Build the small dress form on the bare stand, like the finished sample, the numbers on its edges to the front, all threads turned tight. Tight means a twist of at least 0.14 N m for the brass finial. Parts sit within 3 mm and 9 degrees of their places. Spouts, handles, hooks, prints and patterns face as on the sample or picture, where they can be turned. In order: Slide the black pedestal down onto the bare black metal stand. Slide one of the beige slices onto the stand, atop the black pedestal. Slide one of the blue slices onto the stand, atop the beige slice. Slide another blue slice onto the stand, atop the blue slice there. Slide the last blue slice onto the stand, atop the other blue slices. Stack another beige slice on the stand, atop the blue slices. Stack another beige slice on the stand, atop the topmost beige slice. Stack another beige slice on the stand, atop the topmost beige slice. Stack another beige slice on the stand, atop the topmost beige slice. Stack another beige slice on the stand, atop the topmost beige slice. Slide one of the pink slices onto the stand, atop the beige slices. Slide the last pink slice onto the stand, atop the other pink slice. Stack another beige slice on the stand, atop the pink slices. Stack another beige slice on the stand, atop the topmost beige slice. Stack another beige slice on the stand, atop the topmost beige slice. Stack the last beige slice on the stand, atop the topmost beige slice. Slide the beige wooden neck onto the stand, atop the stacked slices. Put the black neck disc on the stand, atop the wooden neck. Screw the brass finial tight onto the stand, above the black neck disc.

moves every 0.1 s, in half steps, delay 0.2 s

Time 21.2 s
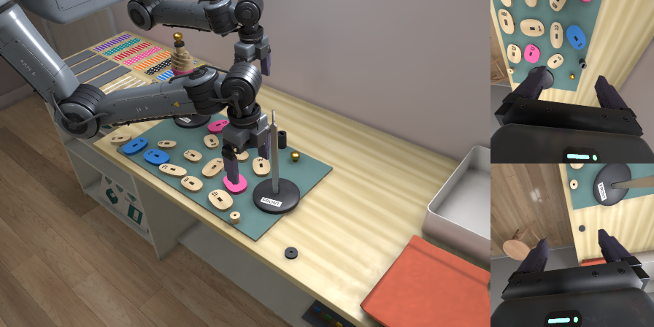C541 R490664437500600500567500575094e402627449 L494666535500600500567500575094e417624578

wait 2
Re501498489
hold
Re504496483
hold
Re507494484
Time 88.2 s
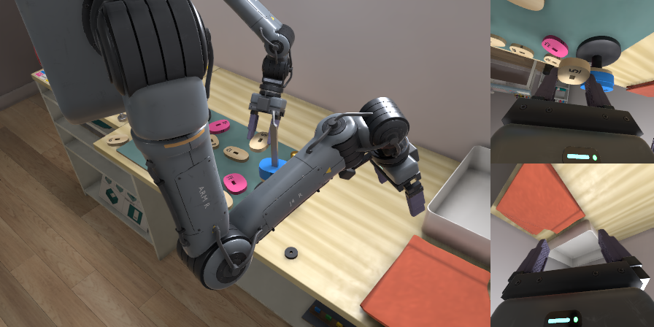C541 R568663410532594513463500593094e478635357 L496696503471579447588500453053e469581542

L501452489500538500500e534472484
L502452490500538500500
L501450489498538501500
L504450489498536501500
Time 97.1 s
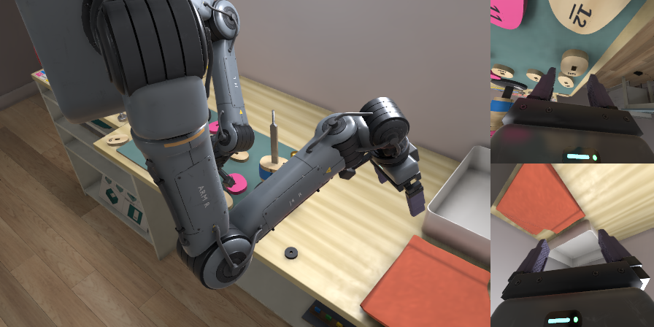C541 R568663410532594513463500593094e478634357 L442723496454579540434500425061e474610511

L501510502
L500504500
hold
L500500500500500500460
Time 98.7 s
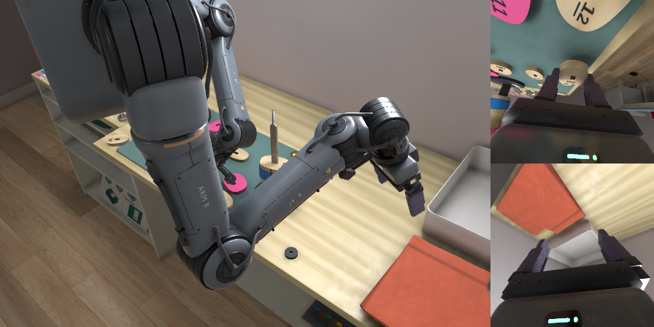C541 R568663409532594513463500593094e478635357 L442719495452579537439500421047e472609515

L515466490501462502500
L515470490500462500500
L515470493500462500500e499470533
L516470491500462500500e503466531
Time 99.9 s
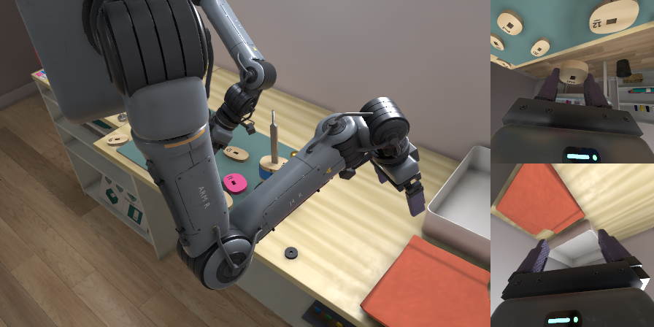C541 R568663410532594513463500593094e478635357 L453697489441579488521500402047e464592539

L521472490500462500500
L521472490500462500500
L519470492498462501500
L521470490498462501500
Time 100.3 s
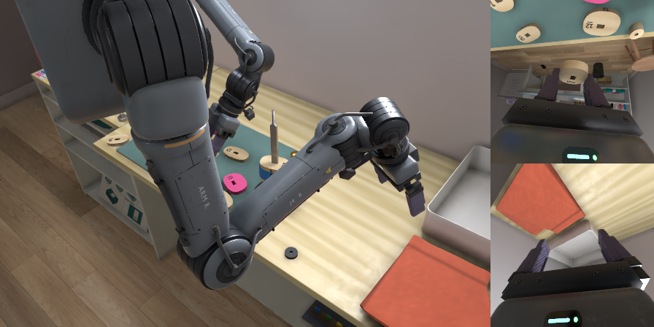C541 R568663410532594513463500593094e478635357 L458691486447580471548501412047e456588545

L522470492500462500500
L522470492500462500500
L522470492499462498500
L522470492499462498500
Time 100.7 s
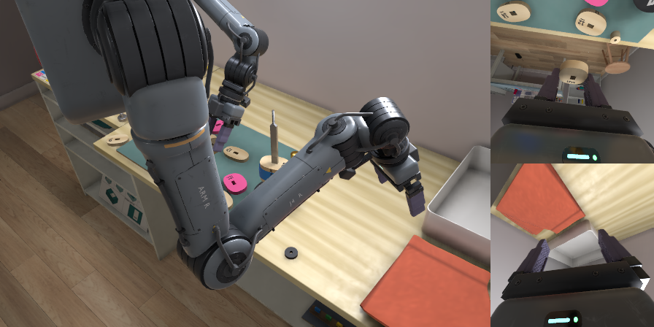C541 R568663409532594513463500593094e478635357 L463684485457579457571501430047e448585550

L520470493500462500500
L523470493500462500500
L523470493500462500500
L523470493500462500500
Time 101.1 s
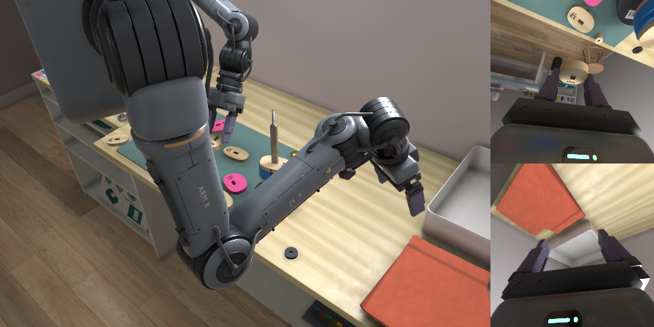C541 R568663410532594513463500593094e478635357 L467677483472580447589500453047e438581554

L525470495500462500500
L525470495499462498500
L523470493499462498500
L523470496500462500500
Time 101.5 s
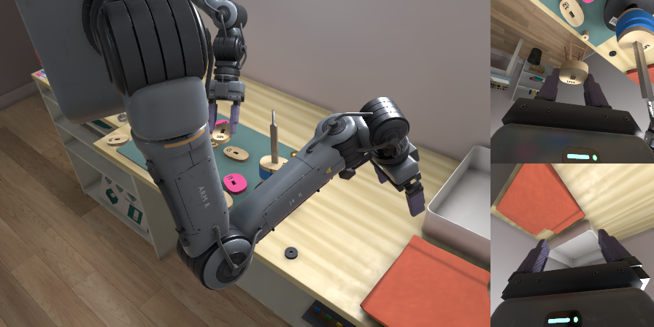C541 R568663410532594513463500593094e478635357 L473670482488580441598500481047e429577557

L523470496500462500500
L523470496500462500500
L523470496500462500500
L524470498499462498500
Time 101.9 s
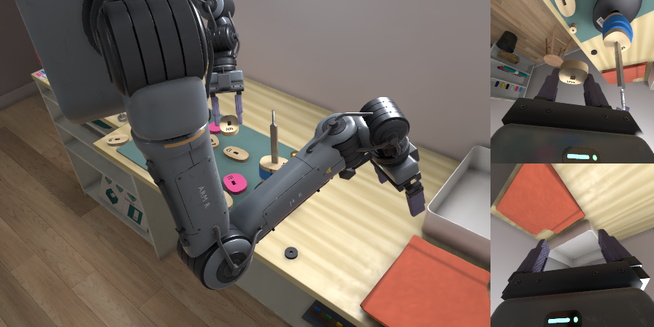C541 R568663410532594513463500593094e478635357 L478664481506580440599500510047e420572558

L524470498499462498500
L523470499500462500500
L523470499500462500500
L524472498500464500500
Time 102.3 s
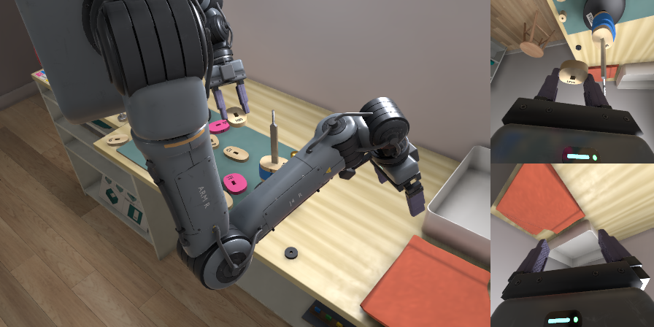C541 R568663410532594513463500593094e478635357 L483658480521580443594500535047e413568558

L524472498500464500500
L527474498499464498500
L527478498499466498500
L531484497500466500500
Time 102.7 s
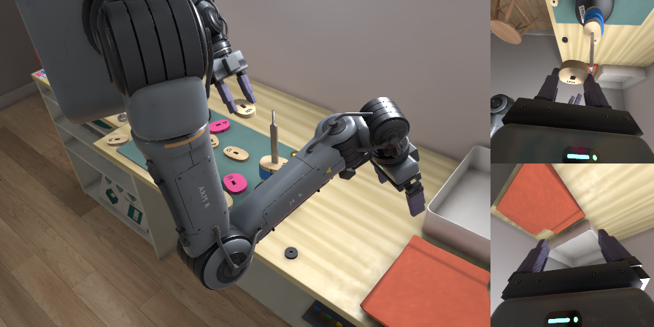C541 R568663410532594513463500593094e478635357 L489651480538580453578500563047e410566558

L536488496500468500500
L540492495500470500500
L545498494500472500500
L549504490502472499500e551534496
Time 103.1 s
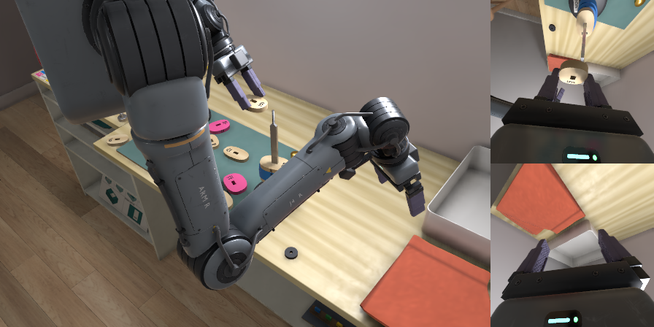C541 R568663409532594513463500593094e478635357 L496648480549579464560500580047e412568558

L543508492502478499500
L532506494500484500500
L516504497
hold
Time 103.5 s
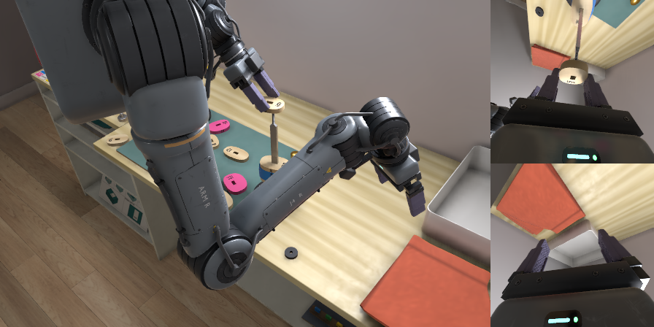C541 R568663409532594513463500593094e478635357 L506649478555579473544500590047e421574557

hold
hold
L500510500
L498520501
L497526500
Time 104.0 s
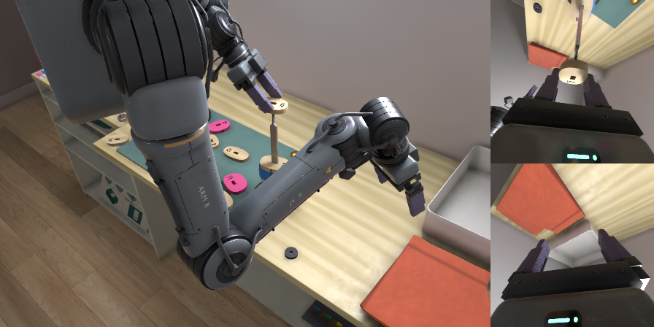C541 R568663410532594513463500593094e478635357 L507649478555579474542500591047e424576557

L500532500
L500546500
L500552500
L500546500
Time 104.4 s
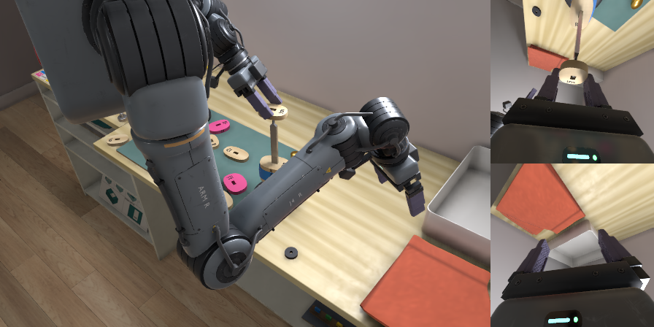C541 R568663410532594513463500593094e478635357 L507655478555579474542500591047e423579556

L500540500
L500552500
L500572500
L500584500e514536483
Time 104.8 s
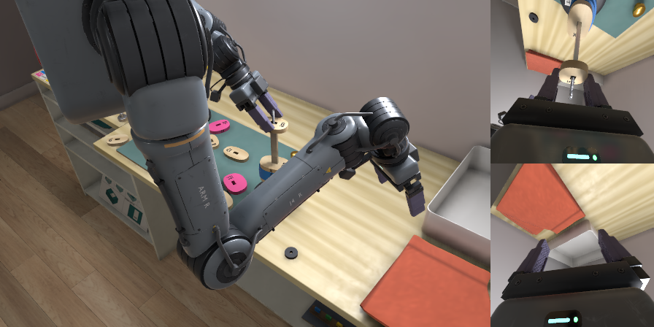C541 R568663410532594513463500593094e478635357 L507665478555579474542500591047e423584554

L499590498
L500582500
L497570500
L498546501
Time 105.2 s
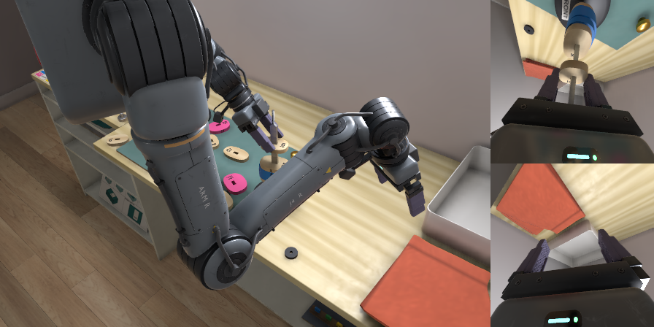C541 R568663410532594513463500593094e478635357 L507683478555579474542500591047e426592550

L500526500
L500510500
hold
hold
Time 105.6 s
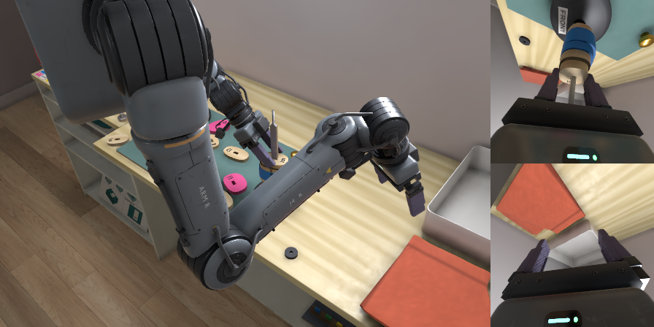C541 R568663410532594513463500593094e478635357 L507694478555579474542500591047e427597547

L500500500500500500510
L500500500500500500509
hold
hold
L497500503
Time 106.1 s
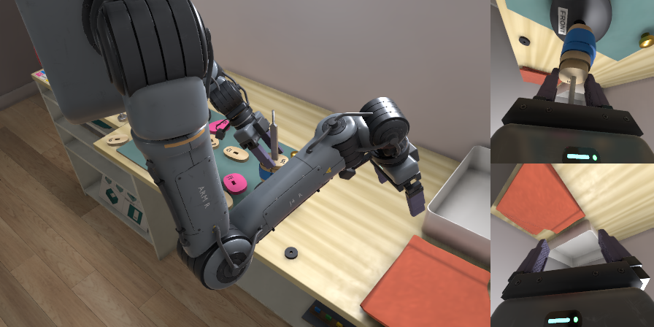C541 R568663410532594513463500593094e478635357 L507694478555579474542500591057e427597547

L482492510
L461482519501500502500
L436480533502502506500
L421486546506504510500
